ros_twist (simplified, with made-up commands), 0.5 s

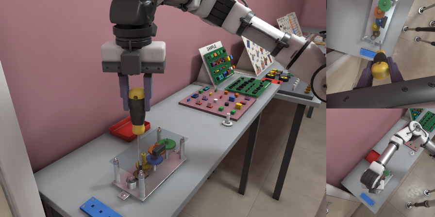R 410 473 1062, 1 -2 -100, -63 -78 1, 31. Base. Camera 12 692 1275, 73 -52 -44, -58 -82 1

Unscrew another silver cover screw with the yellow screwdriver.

twist: {linear: {x: 0.004, y: -0.002, z: 0.001}, angular: {x: 0.01, y: -0.02, z: -2.17}}
gripper: {position: 0.022}
cmd_vel: {linear: {x: 0.000, y: 0.000}, angular: {z: 0.000}}
